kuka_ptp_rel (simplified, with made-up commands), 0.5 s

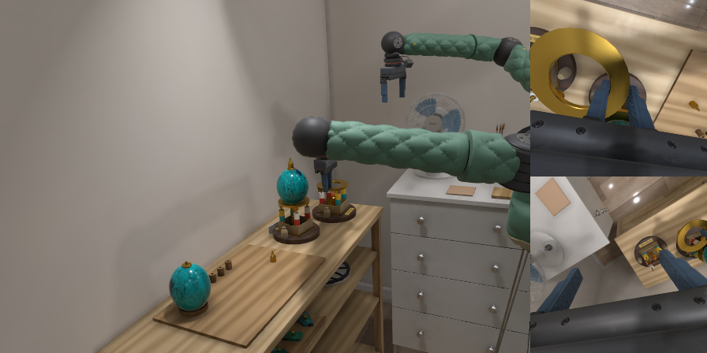R joints 119 40 -95 102 -66 98 -117, 727 -143 1328, 0 0 -100, 0 100 0, 110. L joints 105 40 -111 99 99 -77 73, 814 181 1024, 0 1 -100, -30 95 1, 26. Torso joints 701. Base. Camera -372 1497 1644, 73 -62 -30, -67 -74 -9

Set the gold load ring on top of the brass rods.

R: PTP_REL {A1 0.00, A2 0.06, A3 0.00, A4 0.15, A5 -0.02, A6 -0.05, A7 0.08}
L: PTP_REL {A1 -3.28, A2 -12.46, A3 1.25, A4 -14.72, A5 2.24, A6 0.01, A7 -1.15}
L: GRIP(0.0)
SET_torso({t1 0.8})
